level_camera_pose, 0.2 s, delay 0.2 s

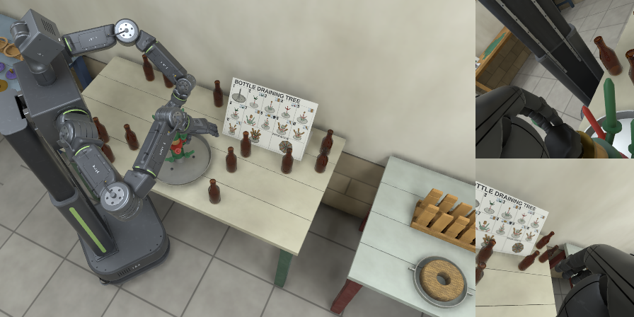R -146 1198 868, 0 100 0, 88 0 47, 81, tips 13 -10 103, 18 89 104, 3 90 105, -11 90 102, -24 88 86. L -309 1422 1116, 0 100 1, 82 0 57, 40, tips 12 -12 105, 19 -64 106, 5 -64 106, -9 -36 47, -18 -35 43. Base. Camera 1727, -1 84 54, 100 1 0
R463800467500600500588500547081t500500500i500500500m500500500r500500500l500500500 L423856529500600501582500557040t500500500i500500500m500500500r500500500l500500500 B500500500

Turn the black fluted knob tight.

R463799467500600500588500547081 L423855529500600500495500600048t500504500i500495500m500495500r500502507l501502506
